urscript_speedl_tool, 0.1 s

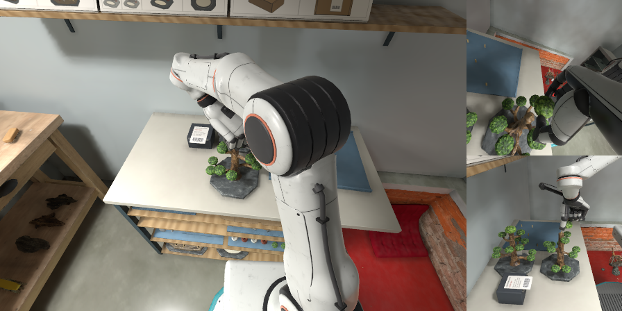R 19 532 515, 6 99 11, 85 0 -53, 30, tips 23 32 157, 23 102 160, 9 64 89, -15 60 80, -31 59 72. Base. Camera 786, 0 76 65, 100 0 0

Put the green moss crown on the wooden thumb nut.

speedl(in_tool([0.014, -0.021, 0.015, 0.00, 0.00, 0.00]), a=5)
rq_move(227)
set_thumb([0.000, 0.000, 0.000])
set_index([0.000, 0.000, 0.000])
set_middle([0.000, 0.000, 0.000])
set_ring([0.000, 0.000, 0.000])
set_little([0.000, 0.000, 0.000])
set_base([0.000, 0.000, 0.00])
